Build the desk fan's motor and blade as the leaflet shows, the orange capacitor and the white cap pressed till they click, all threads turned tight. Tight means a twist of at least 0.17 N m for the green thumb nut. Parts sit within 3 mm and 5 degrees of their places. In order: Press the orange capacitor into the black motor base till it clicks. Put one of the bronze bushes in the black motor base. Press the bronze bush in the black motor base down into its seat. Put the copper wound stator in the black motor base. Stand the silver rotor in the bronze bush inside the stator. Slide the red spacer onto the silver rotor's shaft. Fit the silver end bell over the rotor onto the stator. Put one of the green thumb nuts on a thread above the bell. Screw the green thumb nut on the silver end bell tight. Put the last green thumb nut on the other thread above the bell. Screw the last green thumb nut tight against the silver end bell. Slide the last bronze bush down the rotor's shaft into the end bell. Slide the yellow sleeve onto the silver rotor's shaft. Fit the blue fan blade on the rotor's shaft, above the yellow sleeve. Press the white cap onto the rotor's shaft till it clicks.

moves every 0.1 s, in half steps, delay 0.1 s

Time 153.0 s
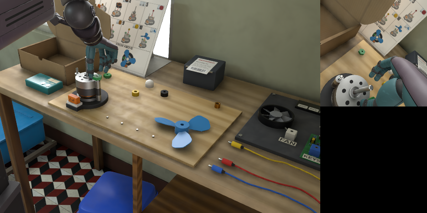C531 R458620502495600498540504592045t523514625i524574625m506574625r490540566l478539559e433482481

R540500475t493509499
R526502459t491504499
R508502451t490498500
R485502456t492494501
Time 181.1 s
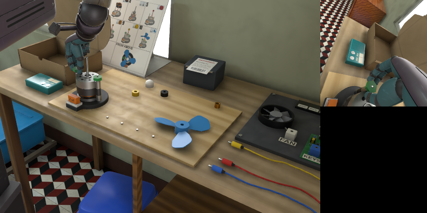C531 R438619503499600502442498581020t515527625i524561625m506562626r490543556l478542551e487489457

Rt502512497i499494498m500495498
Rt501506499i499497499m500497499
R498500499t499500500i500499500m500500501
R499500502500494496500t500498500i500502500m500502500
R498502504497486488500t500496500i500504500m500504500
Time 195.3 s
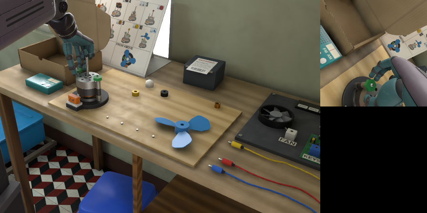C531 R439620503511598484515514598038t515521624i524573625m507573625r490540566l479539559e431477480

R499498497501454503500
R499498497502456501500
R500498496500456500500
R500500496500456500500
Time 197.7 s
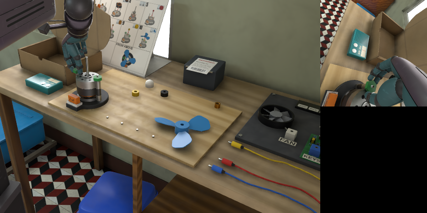C531 R438620504518598495445514582022t515527625i524564626m507564626r490540566l479539559e460479473

R498500499500542500500t501516495i499494498m499494497r500500498l500500499
R499500497500546500500t503529489i498489495m499489494r500500497l501500497
R501500498500548500500t505534487i497486495m499485493
R502500501500548500500t507535485i497485494m499483492r500500497l501501497
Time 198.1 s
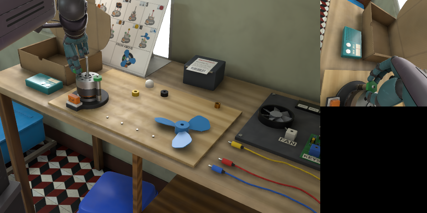C531 R438620503515598490471514595018t511530624i524561624m507564625r490540564l479539557e450478476

R502500501501548498500i497486495r500500497l501501497
R504500502501550498500t510534485i498487495
R504498502501550498500r500500497l500500498
R504498500500550500500t512534485i498488496m499482492l500500498
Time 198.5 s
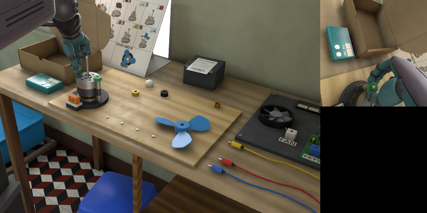C531 R438620504512598486499514599017t509530624i524559624m507564625r490540560l479540554e440478479

R504498500500548500500
R504500500500548500500t513534485r500501497l500501498
R504500500498550499500
R504500500498550499500
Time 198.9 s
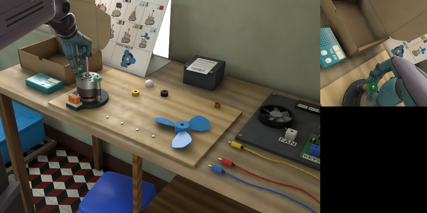C531 R438620504508598484522514597017t509530624i525559624m507564625r490541558l479541552e430478480

R505500498498550499500t515535484r500501499l500501499e431502501
R504500497500546500500
R504500497500534500500
Rt517535484m498481491r499501499
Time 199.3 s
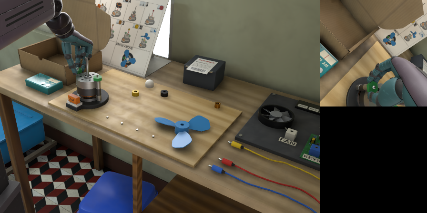C531 R438620504503598483547514587017t509530624i525559624m508565625r490542557l478542551e421478480

hold
R504500497498504499500
hold
Rt518535483m497480491r500501500
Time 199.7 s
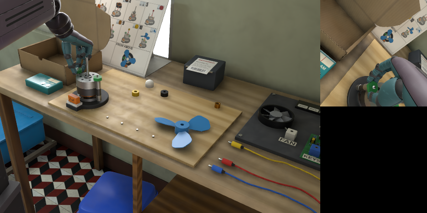C531 R438620504503598483549514586017t509530624i525559624m508565625r490542556l478542551e419478480

hold
Rt510519494i498494498m498490496
Rt498500500i501500500m501500500r500499500
R502498496t498498500i500502500m502502500r500499500
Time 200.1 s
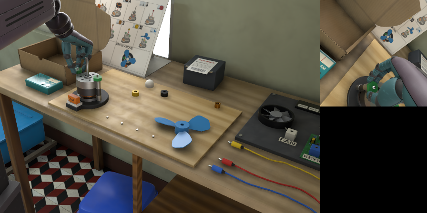C531 R438620504503598482549514586020t510528624i525559625m507565625r490542556l478542551e419478480

R503498495t499497500i500504500m501504500
Rt501490499i500512500m501510500r500499502l500499501
Rt504490500i499515501m500512500r500500504l501497503
Rt504494500i499515500m499507500r500499503l501498505
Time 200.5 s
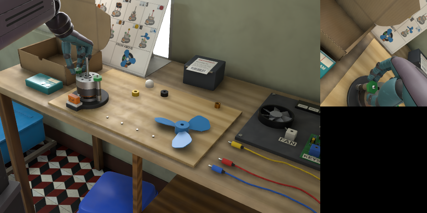C531 R438620504503598482549514586040t512519624i525572625m508576625r490541559l478540553e418478480

Rt504499500i499505500m499500500r500499506l500499503
R501492498t502501500i499500500m499497500l500500502
R501480498r500499504l500500502
R504456497i500498500r500500502
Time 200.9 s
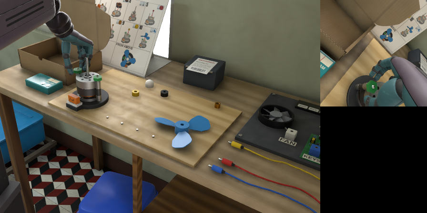C531 R438619504503598482549514586040t514519624i524575625m507574625r490540564l478539556e418477479

R508430497i500499500r500500502
R522412495l501500502
R541406493
R566418491
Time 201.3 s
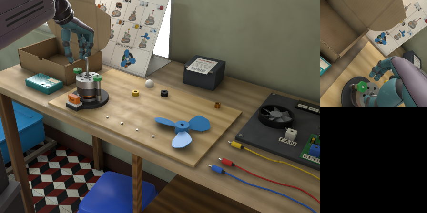C531 R442604504503598482549514586040t514519624i524574625m507574625r490540566l479539558e419465474

R589438489t501500500l500500501
R608464486502502501500l500500501
R623486482506504501500
R631504479511504501500
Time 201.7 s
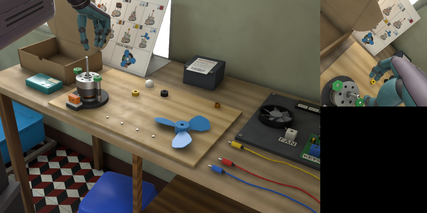C531 R460599502503599484551513585040t515519624i524574625m507574625r490540566l479539559e434458470

R635518479511506501500
R637528480511506501500
R635536481509504500500
R635542481509504500500
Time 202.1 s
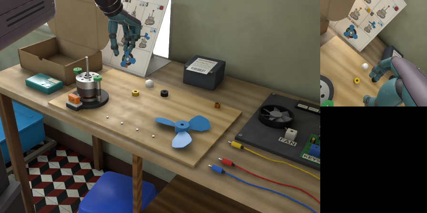C531 R483604499502599489553508585040t515519624i524574625m507574625r490540566l479539559e460462465

R632544482508504502500
R633546480508504502500
R633546480508504502500
R631548479509504500500
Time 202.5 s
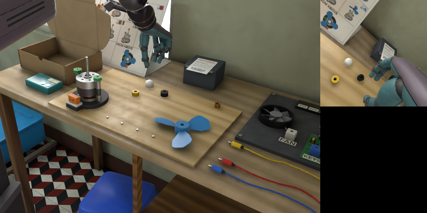C531 R503611497501600493554505584040t515519624i524574625m507574625r490540566l479539559e481472456

R631548479509504500500
R630548481509504500500
R629550483511506501500
R623550482511506501500
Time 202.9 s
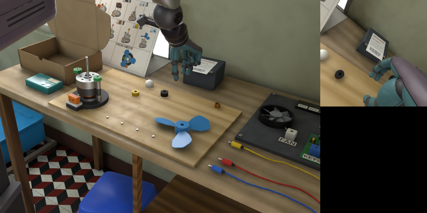C531 R528621494500600499557501582040t515519624i524574625m507574625r490540566l479539559e497485443

R616550483
R604550485
R594554487503500499500
R572554487
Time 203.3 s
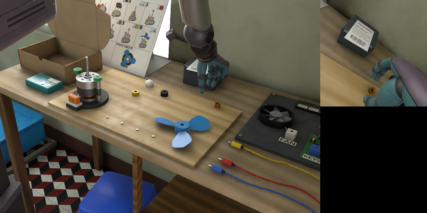C531 R546630492500600501557499582040t515519624i524574625m507574625r490540566l479539559e507501429

R544548490
R518534495
hold
hold
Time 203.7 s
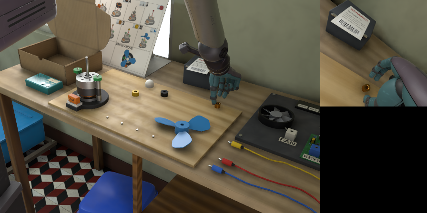C531 R550635491500600501558499582040t515519624i524574625m507574625r490540566l479539559e509512423

hold
hold
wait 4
R497508501501500498500t500504500i500496500m500496500
R498518499
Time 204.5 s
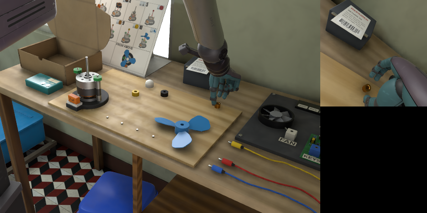C531 R550636491501600502558498582039t515520624i524573625m507574625r490540566l479539559e509512423

R498524499i500496500m500496500
R498522499t500503500i500496500m500496500
Rt500503500i500496500m500496500
R498506499i500496500m500496500
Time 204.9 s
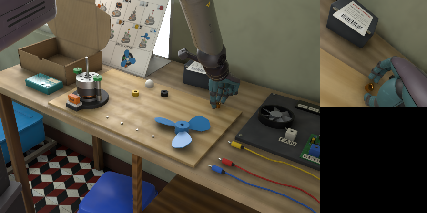C531 R550640491501600502558498582028t515525624i524567625m507567625r490540566l479539559e508517423

Rt500503500i500496500m500496500
Rt500503500i500496500m500496500
Rt500503500i500496500m500496500
Rt500503500i500496500m500496500
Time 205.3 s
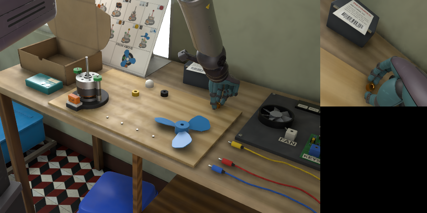C531 R550640491501600502558498582020t515528624i524562625m507563625r490540566l479539559e508517423

Rt500503500i500496500m500496500
Rt500504500i500496500m500495500
Rt500499500i500496500m500495500
Ri500496500m500495500
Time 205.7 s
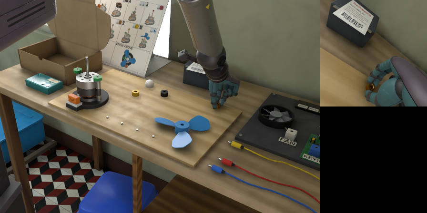C531 R550640491501600502558498582013t515530624i524558625m507558625r490540566l479539559e508517423

Ri500495500m499500500
Ri500495500
R496490498i500495500m500502500
R496478498t500503500i500499500m500498500
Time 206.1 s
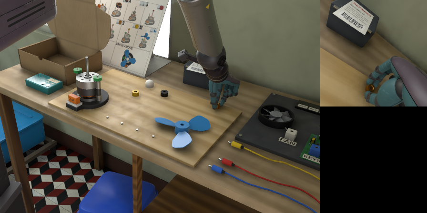C531 R550640491501600502558498582013t515528624i524553626m506558625r490540566l479539559e508517423

R479462501t500508499i499498499m500496499r500500498l500500498
R453448502t500507499r500500497
R423442504m500495499l501500497
R403440504500496500500t500506499i499497499m500495498r500500497e476400555
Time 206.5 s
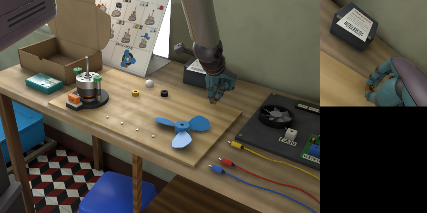C531 R544633492501600502557498582010t516530624i523553625m506557626r490540563l479539557e507505429

R393442503498488499500t500508498m500494498r500500497l501501498e474408545
R381442504498480499500t500509498i499496499m500494497l500500498e478418529
R372442504500476500500t500510497r500500497l500500498e475422526
R367444506500474500500t500511497i499496498m499493497l500500498e472428527
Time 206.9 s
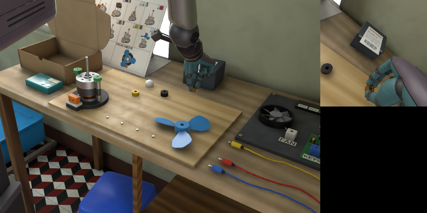C531 R522622493502600502548498588009t516530624i523552625m507556626r490540560l479539554e503490435

R365444505500476500500t500512497r500501497l500501498e463430536
R364446507499478502500l500501498
R365446506499480502500t499509498i500497499m500494497r500501498
R365448506499482502500t499508498r500501498l500501499
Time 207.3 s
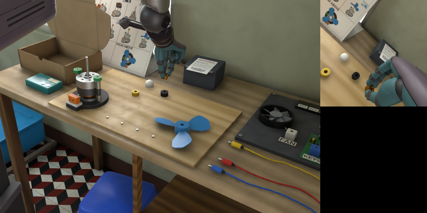C531 R499613494501600502537498593009t516531624i523553625m506556626r490541557l478540552e496478442

R365448505500480500500t499507498i500498499l500501499
R365448505500480500500r499501499
R366450508500476500500r499502500
R366452508500472500500
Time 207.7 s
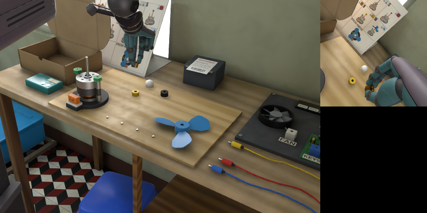C531 R476604496501600502525498597009t516530624i524552625m506556626r490542556l478541551e485469450

R369456507500472500500
R374460505499480502500
R384472503499488502500
R397486503e439490540
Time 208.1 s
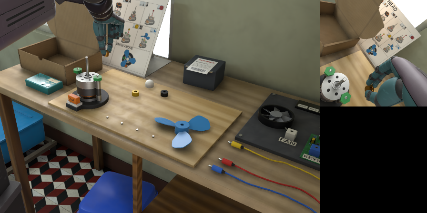C531 R455598497501600502513498599009t516530624i524552625m506556626r490543557l478541551e474462456

R422502501
R455516501
R483520499
R496514498
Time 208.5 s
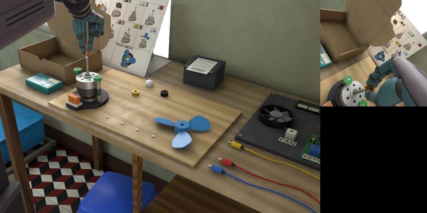C531 R448601498501600502513498599009t516530624i524552625m506556626r490543557l478541551e468464462

hold
hold
Rt498508498i500499500
hold
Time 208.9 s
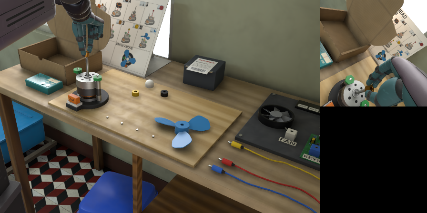C531 R447601498500600502513498599009t515530624i524553625m506556626r490543557l478541551e468465462

hold
hold
hold
R504500497t499509498r500500499
hold
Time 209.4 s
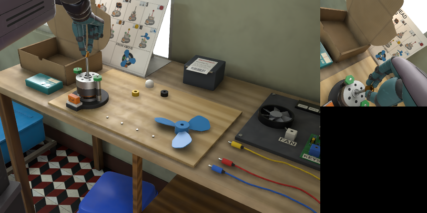C531 R448601498500600502513498599009t515530624i524553625m506556626r490543557l478541551e468465462

hold
R501498498t499509497m499493496
hold
Rt499510497i499498499
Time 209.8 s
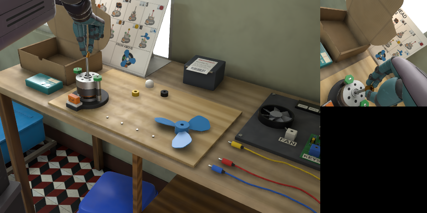C531 R448601498500600502513498599009t515531624i524553625m506556625r490543556l478541551e469465462

hold
R498498499502500496500
R496496498504500491500m500492497
R495496497506500483500
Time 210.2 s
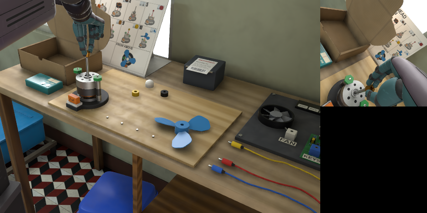C531 R448601498502600503513497599009t515531624i523553625m506556625r490543556l478541551e467465463

R493498497506500478500
R490498498507498475500
R492500498508500473500
R495500497507500477500
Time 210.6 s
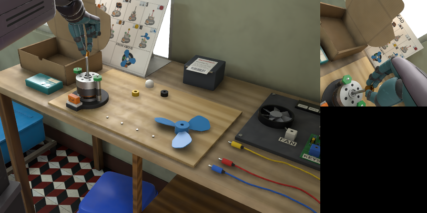C531 R447601498516599507512491599009t515531624i523553625m506556626r490543556l478541551e459466468

R495500496504500482500
hold
hold
hold
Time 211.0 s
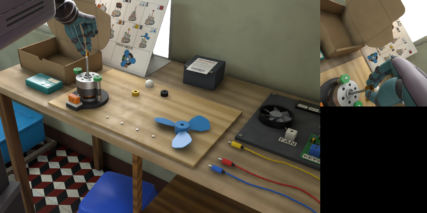C531 R447601498523597508511489599009t515531624i523553625m506556626r490543556l478541551e454467471

hold
R498502499503500495500
R499504497507500490500
R499506497507500490500
R499508497
